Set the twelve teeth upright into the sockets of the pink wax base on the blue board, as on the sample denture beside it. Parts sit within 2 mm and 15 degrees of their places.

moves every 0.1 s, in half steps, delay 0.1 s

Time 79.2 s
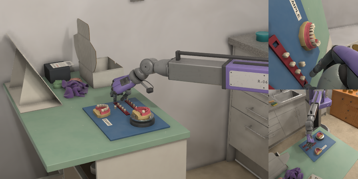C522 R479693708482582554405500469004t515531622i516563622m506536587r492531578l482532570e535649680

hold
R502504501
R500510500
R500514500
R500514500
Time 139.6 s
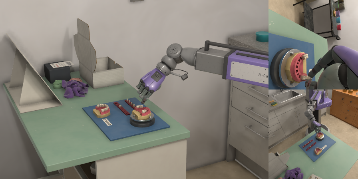C522 R506680672452584527456503410000t515540622i518559621m506537587r491532578l482532570e561636672

R502514501
R501506498501500498500
hold
hold
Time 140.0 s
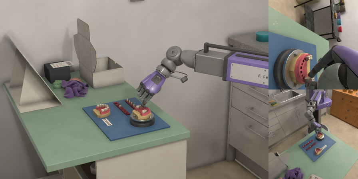C522 R506682672452584526457503410000t515540622i518559621m506537587r491532578l482532570e561638672

R502498501
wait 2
R500500500
R500502500498500499500
R502504501
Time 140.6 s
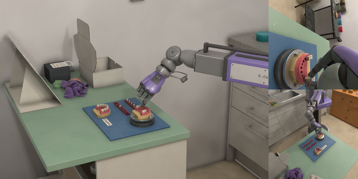C522 R506683672453584526457503410000t515540622i518559621m506537587r491532578l482532570e560638672

R502504501
hold
R501502498
hold
